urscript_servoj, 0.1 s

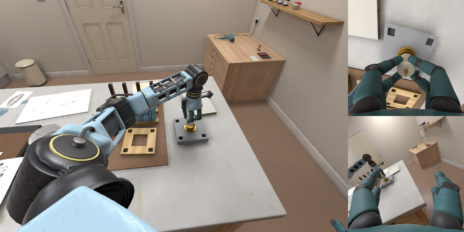R joints -28 24 16 141 80 -46 73, 424 -168 246, 72 68 -16, 57 -70 -43, 112, tips 19 -66 131, 19 66 131, -19 66 131, -19 -66 131. L joints 47 46 -38 78 58 -99 81, 532 367 99, 0 1 -100, -42 -91 -1, 9, tips 20 11 128, 19 -14 129, -19 -14 129, -19 14 129. Torso joints 790. Base. Head 45 45. Camera 111 58 623, 50 50 -70, 70 -71 0
servoj([-0.4829, 0.4270, 0.2782, 2.4685, 1.3877, -0.8089, 1.2702]) # right
rq_move(0) # right
set_thumb([0.019, -0.066, 0.131]) # right
set_index([0.019, 0.066, 0.131]) # right
set_middle([-0.019, 0.066, 0.131]) # right
set_ring([-0.019, -0.066, 0.131]) # right
servoj([0.8193, 0.8097, -0.6719, 1.3586, 1.0079, -1.7323, 1.4142]) # left
rq_move(234) # left
set_thumb([0.020, 0.011, 0.128]) # left
set_index([0.019, -0.014, 0.129]) # left
set_middle([-0.019, -0.014, 0.129]) # left
set_ring([-0.019, 0.014, 0.129]) # left
set_torso([0.790])
set_base([0.000, 0.000, 0.0000])
set_head([0.7803, 0.7789])

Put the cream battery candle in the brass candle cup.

servoj([0.8211, 0.7965, -0.6826, 1.3367, 0.9950, -1.7231, 1.4088]) # left
rq_move(255) # left
set_thumb([0.019, -0.003, 0.120]) # left
set_index([0.019, 0.014, 0.112]) # left
set_middle([-0.019, 0.015, 0.112]) # left
set_ring([-0.019, -0.015, 0.111]) # left
set_base([0.000, 0.000, -0.0003])
set_head([0.7792, 0.7787])
